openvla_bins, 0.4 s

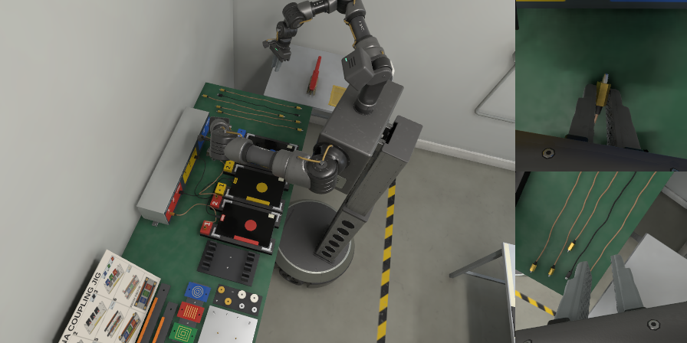R 88 -518 1702, -20 57 80, -50 -76 42, 22. L -216 -74 1731, -20 43 88, 47 -74 47, 12. Base. Camera 1475, 5 -51 -86

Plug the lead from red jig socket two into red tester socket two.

128 128 128 128 128 128 52 124 115 66 137 126 123 0 128 128 128
